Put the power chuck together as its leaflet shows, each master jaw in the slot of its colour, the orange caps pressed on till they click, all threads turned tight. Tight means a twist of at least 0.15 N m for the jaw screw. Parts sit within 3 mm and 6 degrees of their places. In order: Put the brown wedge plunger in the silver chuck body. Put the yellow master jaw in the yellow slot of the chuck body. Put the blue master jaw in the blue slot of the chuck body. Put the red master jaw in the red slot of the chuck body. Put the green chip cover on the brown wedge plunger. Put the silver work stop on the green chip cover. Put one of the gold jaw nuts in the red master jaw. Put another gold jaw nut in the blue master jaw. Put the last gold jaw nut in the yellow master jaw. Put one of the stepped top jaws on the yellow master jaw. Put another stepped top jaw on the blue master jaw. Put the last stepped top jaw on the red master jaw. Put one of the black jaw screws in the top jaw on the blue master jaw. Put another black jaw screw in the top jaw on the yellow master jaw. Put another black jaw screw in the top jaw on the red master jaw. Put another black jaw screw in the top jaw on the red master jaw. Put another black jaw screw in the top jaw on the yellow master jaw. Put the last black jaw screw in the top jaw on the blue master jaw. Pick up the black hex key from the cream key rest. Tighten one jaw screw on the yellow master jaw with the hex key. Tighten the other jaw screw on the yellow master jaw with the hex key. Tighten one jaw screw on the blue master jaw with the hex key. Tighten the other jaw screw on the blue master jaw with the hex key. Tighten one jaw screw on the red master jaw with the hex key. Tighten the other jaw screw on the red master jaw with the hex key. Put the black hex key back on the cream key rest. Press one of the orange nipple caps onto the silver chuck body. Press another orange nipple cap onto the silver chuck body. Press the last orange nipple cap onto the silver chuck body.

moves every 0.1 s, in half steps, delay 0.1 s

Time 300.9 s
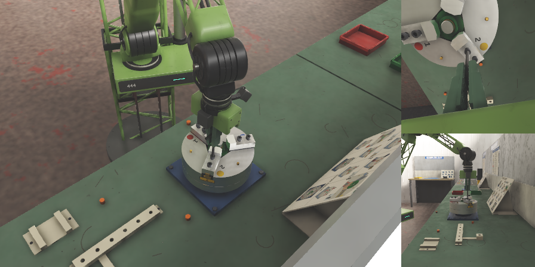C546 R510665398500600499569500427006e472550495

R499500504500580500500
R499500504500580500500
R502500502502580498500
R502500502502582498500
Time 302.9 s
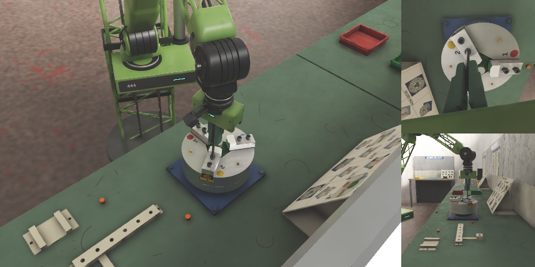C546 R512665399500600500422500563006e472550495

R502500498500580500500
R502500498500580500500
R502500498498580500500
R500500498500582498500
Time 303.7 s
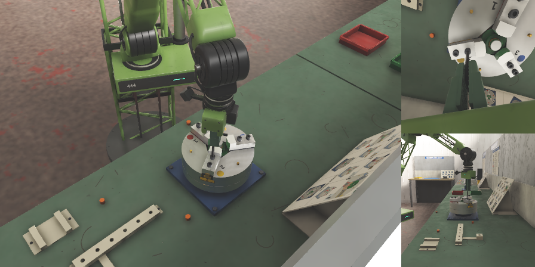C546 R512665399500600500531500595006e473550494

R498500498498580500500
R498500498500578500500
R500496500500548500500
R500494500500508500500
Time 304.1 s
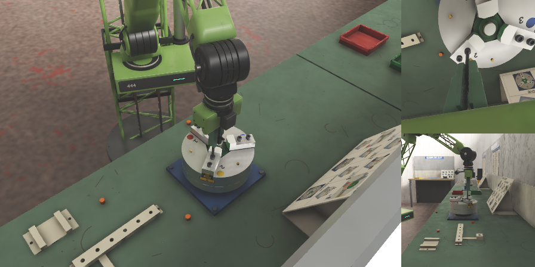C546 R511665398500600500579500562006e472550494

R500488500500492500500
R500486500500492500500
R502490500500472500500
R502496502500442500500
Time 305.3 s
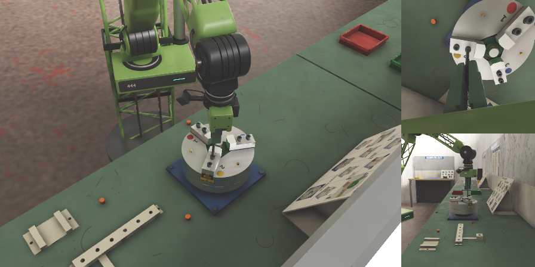C546 R512662399500600500482500598006e472550496

R500500502500420500500
R499498504500420500500
R497500504500418500500
R498500502500418500500
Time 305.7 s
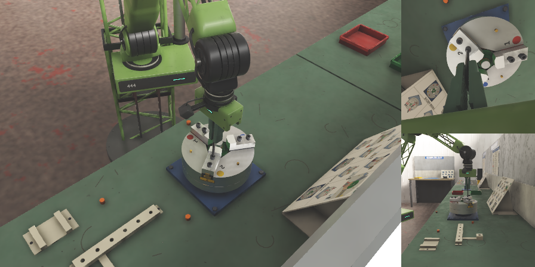C546 R512662399500600500429500571006e472549496

R498500500500418500500
R498498502500418500500
R498500502500420500500
R498500500500420500500
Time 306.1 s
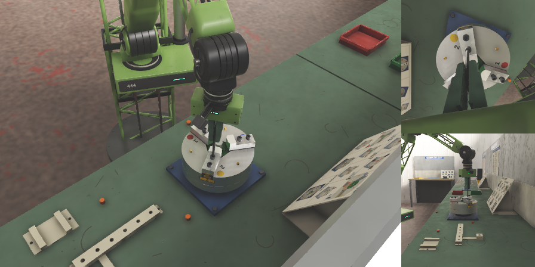C546 R511662400500600500401500517006e472549496

R498500498500418502500
R498500500500418502500
R498500500500418500500
R496500499500420500500
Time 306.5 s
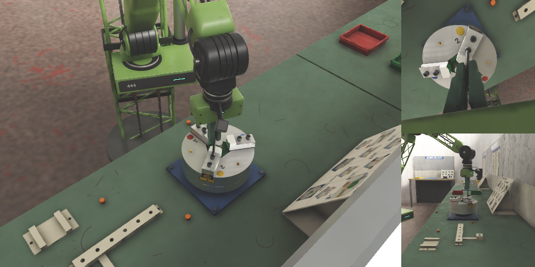C546 R511662400500600500409500458006e472549496

R496500497500420500500
R498498498500418500500
R500500498500418500500
R500500500500418500500
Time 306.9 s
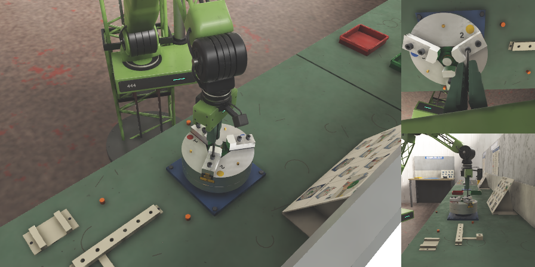C546 R510662399500600500450500414006e471549496

R498500498500420500500
R498500498500420500500
R500500498500418500500
R500500498500418500500
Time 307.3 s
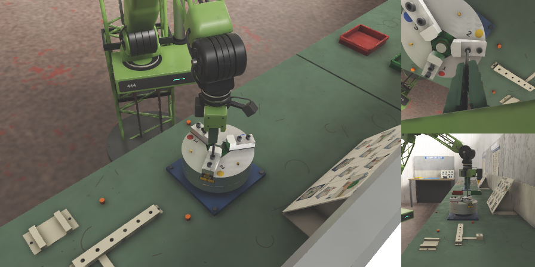C546 R510662399500600500507500400006e471549496

R500500498500418500500
R500500498500420500500
R502500498500420500500
R502500498500418500500
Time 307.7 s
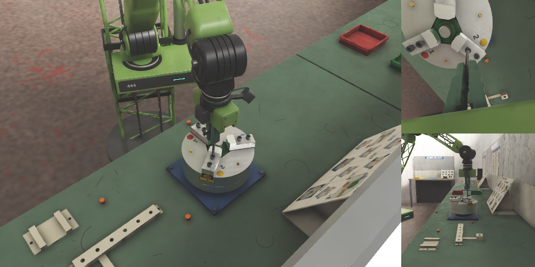C546 R510662399500600500563500422006e471549495

R502502498500430500500
R500508498500462500500
R500512498
R500512500
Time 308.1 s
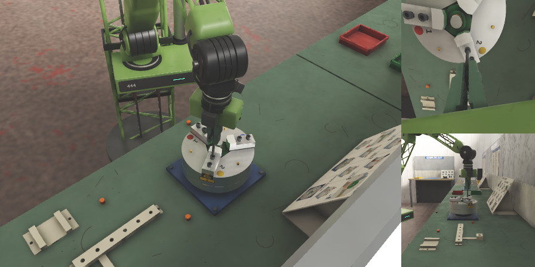C546 R511663398500600500591500459006e472550495

R500510502
R500506500500500500500
hold
hold
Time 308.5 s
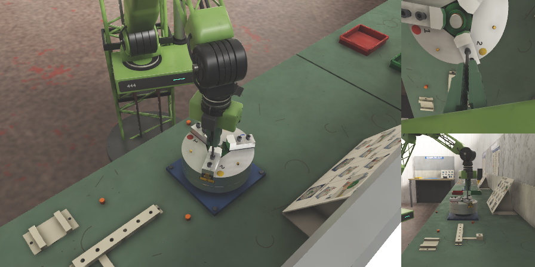C546 R510665398500600500592500460006e472550494

R500500502500534500500
R500500502500568500500
R499500504500580500500
R499500504500580500500
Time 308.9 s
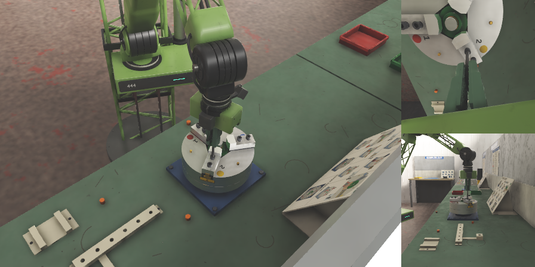C546 R510665398500600500579500439006e472550494

R499500504500580498500
R500500502502580498500
R500500502502582498500
R502500502500582500500
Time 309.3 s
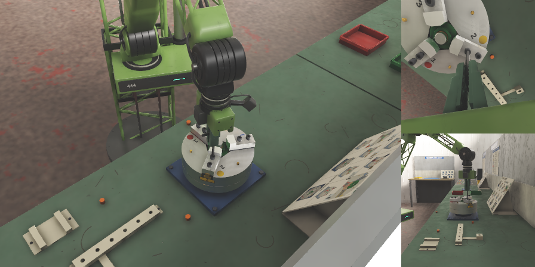C546 R510665399500600500531500405006e472550495

R501500504500580500500
R502500502500580500500
R502500502500580498500
R504500503500580498500
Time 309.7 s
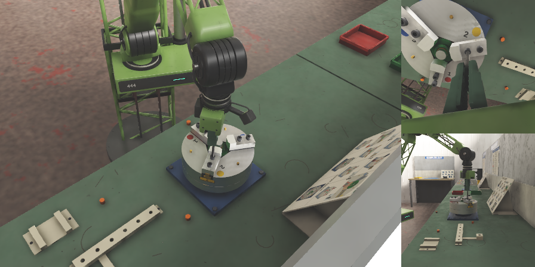C546 R510665399499600500471500404006e472550495

R504500503500582498500
R504500503500582500500
R504500501500580498500
R504500501500580498500
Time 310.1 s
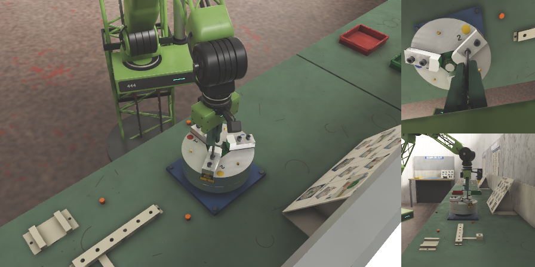C546 R510665400499600500422499438006e472550495

R504500501500582498500
R504500501500582500500
R504500501500580498500
R504500501500580498500
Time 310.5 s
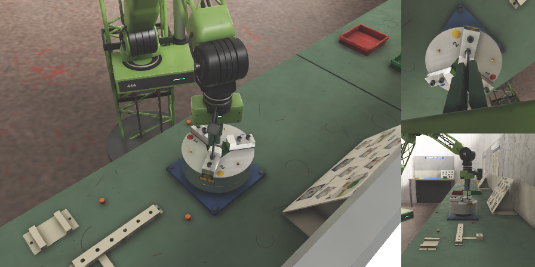C546 R511665400499600500400499493006e472550495

R502500498500580498500
R504500499500580500500
R502500498500582500500
R502500498498582500500
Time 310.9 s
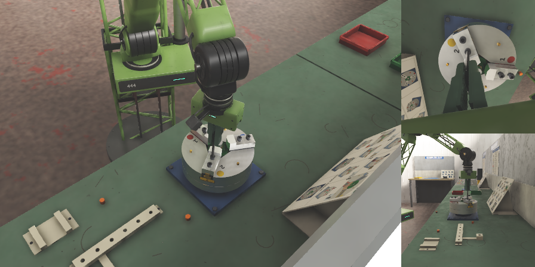C546 R511665400500600500414499550006e472550495

R502500498500580498500
R502500498500580498500
R502500498500580498500
R500500498498580500500
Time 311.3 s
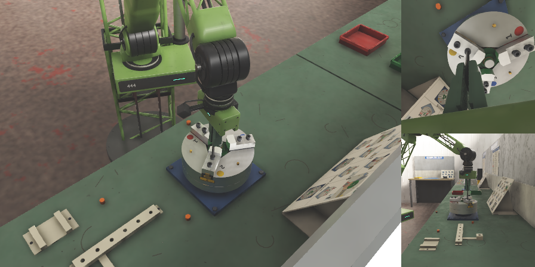C546 R512665399500600500458500591006e472550495

R501500496500582500500
R501500496500582500500
R500500498500580500500
R500500498498580500500
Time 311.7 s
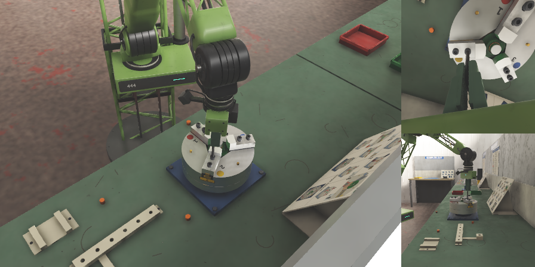C546 R512665399500600501517500599006e473550494

R498500498498580498500
R498500498500582498500
R498500498500578500500
R500498500500546502500
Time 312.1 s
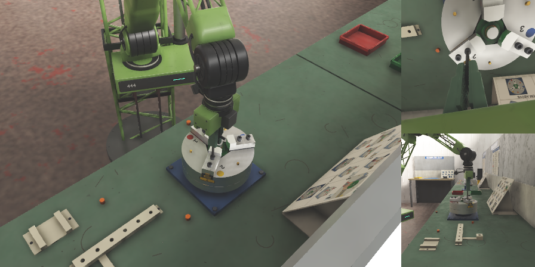C546 R511665398501600500570500572006e472550494

R500494500500508500500
R500488500
R500484500500494500500
R502490500500470500500
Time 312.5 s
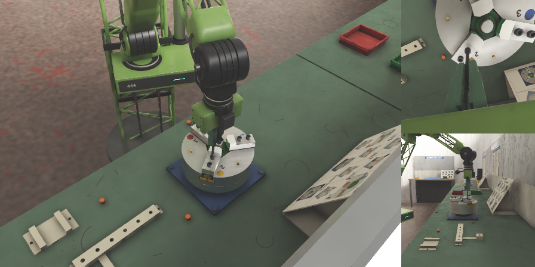C546 R511664398500600500581500558006e472550494

R502496502500440500500
R502500502500424500500
R502498502500420500500
R502500500500418500500
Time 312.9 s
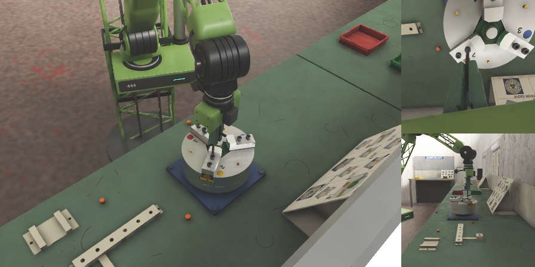C546 R512663398500600500555500584006e472550495

R500500502500418500500
R499500504500420500500
R500500502500420500500
R502500502500418500500
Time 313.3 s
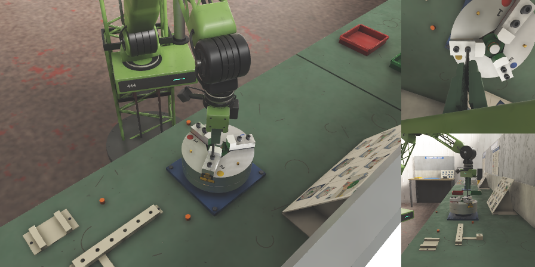C546 R512663399500600500498500600006e472550495

R500500502500418500500
R499500504500418500500
R498500502500420500500
R498500502500420500500
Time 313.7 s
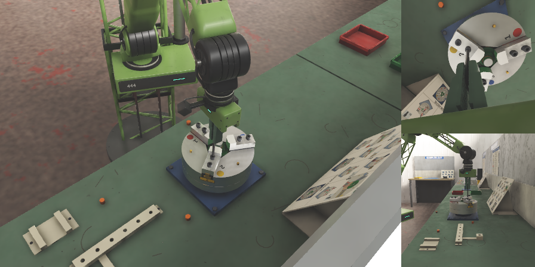C546 R512663399500600500441500580006e472549496

R498500502500418500500
R498500502500418500500
R498498502500418500500
R498498500500420500500
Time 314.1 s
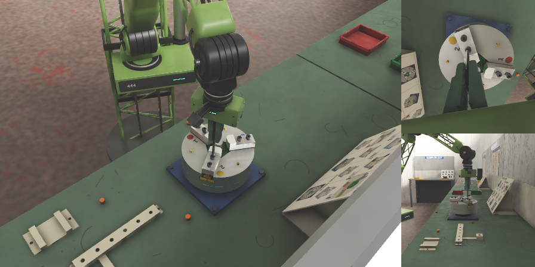C546 R511663400500600500405500532006e472549496

R498500500500420500500
R498500500500418500500
R498500500500418500500
R498500500500418500500
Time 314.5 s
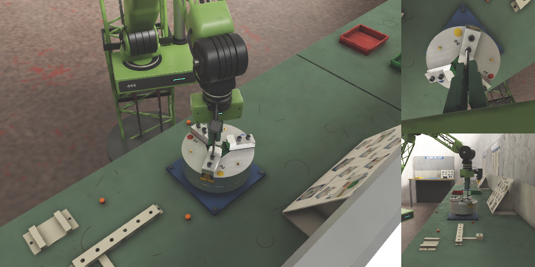C546 R511663400500600500404500473006e471549496

R498500500500418502500
R498500500500420502500
R498500498500420500500
R498500498500418500500
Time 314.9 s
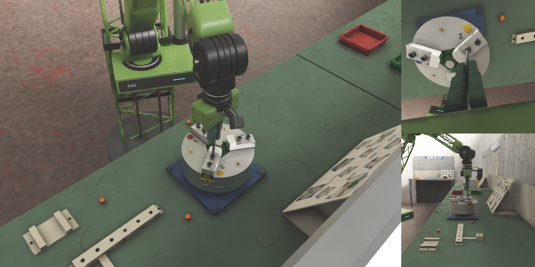C546 R510663400500600500436500423006e472549496

R498500498500418500500
R500500498500418500500
R499500496500420500500
R500500498500420500500
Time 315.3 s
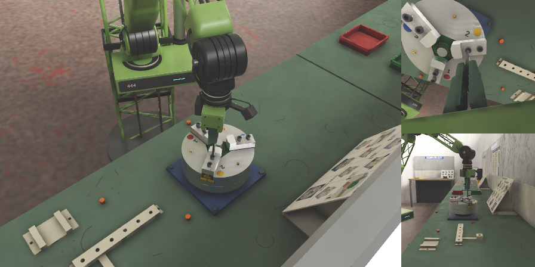C546 R510663399500600500492500400006e471549496

R500500498500418500500
R500500498500418500500
R500500498500418500500
R502500498500420500500
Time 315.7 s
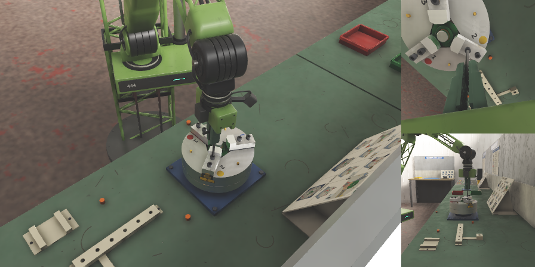C546 R510663399500600500550500414006e471550495

R502500498500420500500
R500502498500432500500
R500508498500462500500
R500512500500488500500
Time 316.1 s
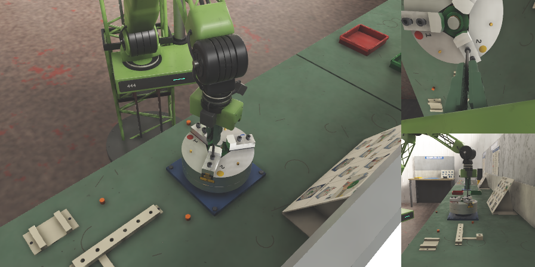C546 R510663398500600500589500454006e472550495

R500512500
R500510500
hold
hold
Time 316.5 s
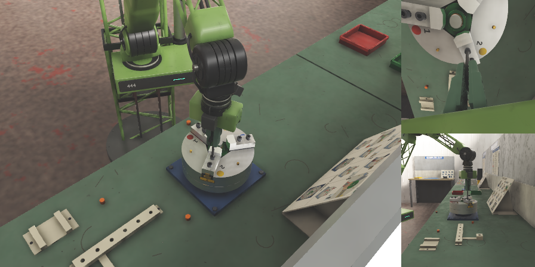C546 R510665398500600500591500459006e472550494

R500500502500534500500
R500500502500566500500
R500500502500580500500
R500500502502580500500
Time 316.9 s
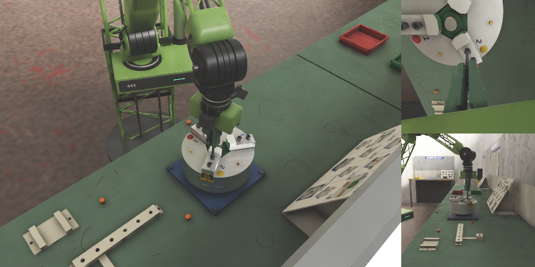C546 R510665398500600499579500439006e472550494

R499500504500580498500
R499500504500582498500
R499500504500582498500
R502500502502580500500
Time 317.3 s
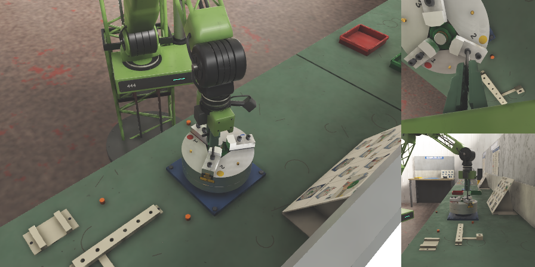C546 R510665399500600499530499405006e472550495

R502500502500580500500
R502500502500580498500
R502500502500580498500
R504500503500582498500
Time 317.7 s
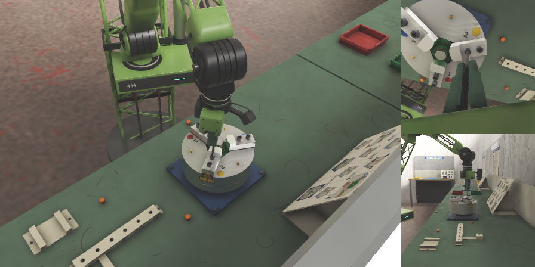C546 R510665399500600500471499404006e472550495

R504500503500582500500
R504500503500580498500
R504500501500580498500
R504500501500580498500
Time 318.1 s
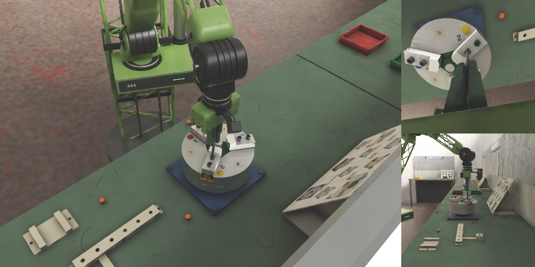C546 R510665400499600500422499438006e472550495

R504500501500580500500
R504500501500582498500
R504500501500582498500
R504500501500580498500
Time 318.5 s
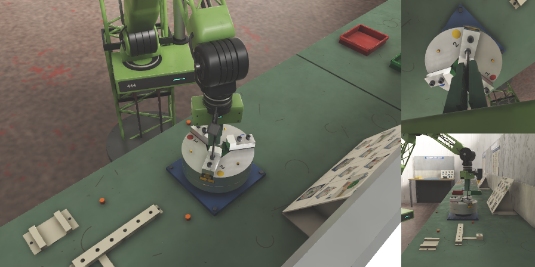C546 R511665400499600500400499493006e472550495

R504500499500580500500
R502500498500580500500
R502500498500580498500
R502500498498582498500
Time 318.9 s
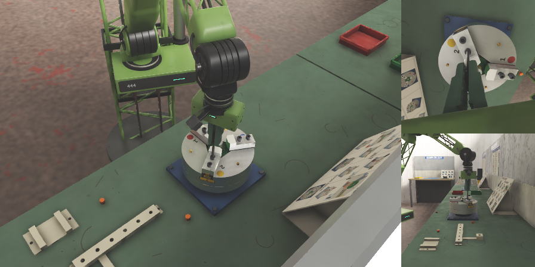C546 R511665400499600500414499551006e473550495

R502500498500582500500
R502500498500580500500
R502500498500580498500
R500500498500580498500
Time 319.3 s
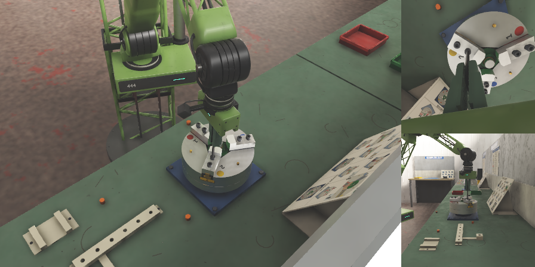C546 R512665399499600500458500591006e473550495

R501500496500580500500
R500500498500582500500
R500500498498582500500
R500500498498580500500
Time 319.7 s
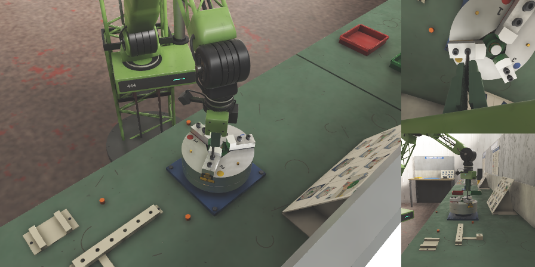C546 R512665399500600500517500599006e473550494

R500500498500580500500
R498500498500580498500
R498500498500578498500
R498496498500548500500
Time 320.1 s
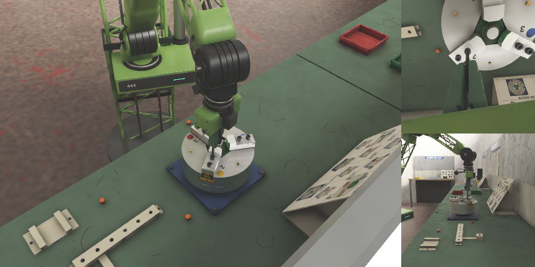C546 R512665398500600500570500572006e472550494

R500494500500508502500
R500488500498492500500
R500486500500492500500
R502490500500472500500
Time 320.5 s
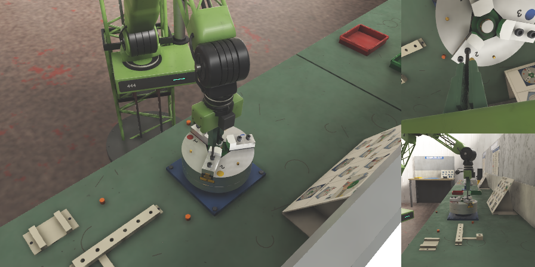C546 R511664398500600499581500559006e472550495

R504496503500442500500
R502498502500424500500
R500500502500418500500
R500502502500418500500
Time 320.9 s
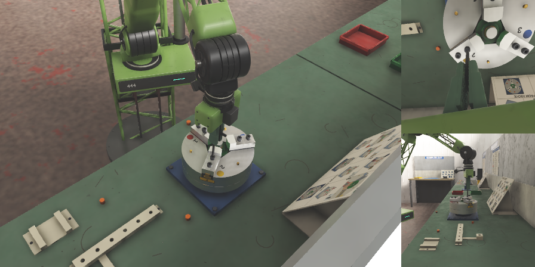C546 R512663398500600500555500584006e472550495

R502500502500420500500
R502500502500420500500
R500500502502418500500
R500498502500418500500
